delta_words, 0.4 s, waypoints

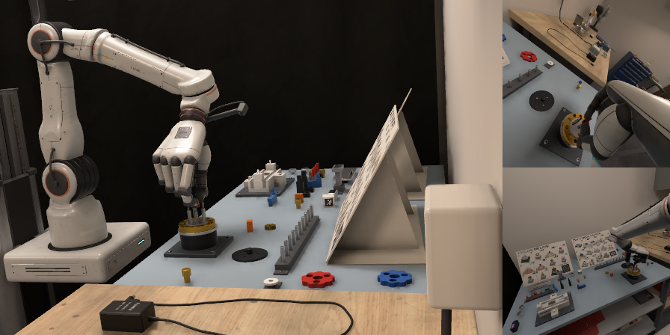R -156 324 1291, -1 100 -3, -29 -3 -96, 2, tips 24 49 155, 26 81 157, 9 64 89, -14 61 80, -31 59 72. Base. Camera 424, -2 19 98, 100 9 0

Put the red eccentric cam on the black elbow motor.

R down 1 near 1 tipaway 0 close 2t501504498i501496498m500500501r499500500l501500500 B500500500
